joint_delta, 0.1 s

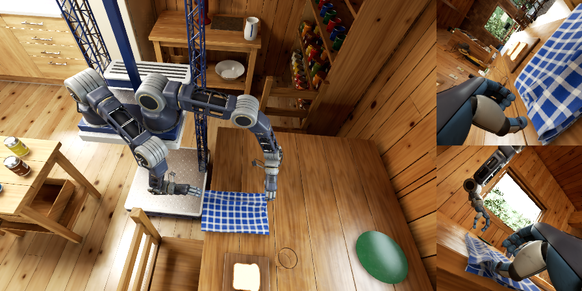R joints -57 107 -4 87 -26 -108 10, 387 312 45, -4 85 -53, 24 52 82, 27, tips 13 19 104, 18 59 105, 4 59 105, -11 59 102. L joints 83 88 -7 68 -96 -60 29, 380 657 69, 28 2 -96, -96 -4 -28, 31, tips 12 -18 104, 17 -61 105, 3 -61 105, -10 -61 102. Torso joints 716. Camera 866 434 1116, -59 -3 -81, -9 100 2

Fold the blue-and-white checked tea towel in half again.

R522472506556468478474499t500500500i500500500m500501500r500500500 L447454468539488560550499t500500500i500500500m500499500r500500500 T501
